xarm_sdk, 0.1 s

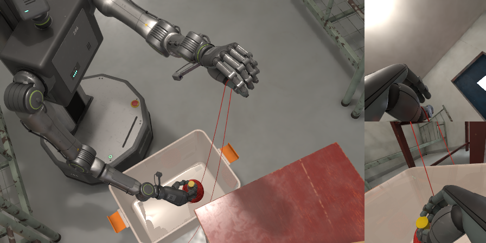R 616 -170 257, 22 73 -65, 95 -31 -2, 23, tips 18 36 147, 25 78 149, 5 76 150, -14 67 143, -33 72 130. L 863 -202 1335, 86 -48 -16, -11 12 -99, 13, tips 18 -40 147, 25 -71 149, 5 -72 149, -15 -72 145, -33 -75 130. Camera 1009 -769 2321, -24 39 -89, 93 35 -9
right.set_servo_cartesian([616.4, -169.7, 257.0, -177.9, -49.8, 70.6])
right.set_gripper_position(168)
right.move_thumb(17.5, 36.3, 147.4)
right.move_index(25.4, 77.5, 149.1)
right.move_middle(4.7, 75.9, 149.7)
right.move_ring(-14.1, 67.1, 143.3)
right.move_little(-33.2, 72.0, 130.3)
left.set_servo_cartesian([863.4, -202.4, 1334.8, -99.1, 2.8, -119.5])
left.set_gripper_position(99)
left.move_thumb(17.9, -40.2, 147.3)
left.move_index(24.8, -71.1, 149.2)
left.move_middle(5.0, -71.6, 149.1)
left.move_ring(-14.7, -72.1, 144.9)
left.move_little(-32.8, -74.7, 130.3)

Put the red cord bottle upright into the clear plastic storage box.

right.set_servo_cartesian([616.7, -170.4, 254.9, -177.8, -50.0, 70.1])
right.set_gripper_position(57)
right.move_thumb(21.7, 68.4, 134.8)
right.move_index(23.8, 58.6, 142.1)
right.move_middle(5.2, 63.7, 144.6)
right.move_ring(-14.0, 66.6, 143.1)
left.set_servo_cartesian([862.7, -202.9, 1333.3, -99.2, 2.8, -119.5])
left.move_thumb(17.9, -40.2, 148.3)
left.move_index(24.8, -71.3, 149.3)
left.move_middle(5.0, -71.4, 149.3)
left.move_ring(-14.7, -72.2, 144.8)
left.move_little(-32.7, -74.7, 130.2)
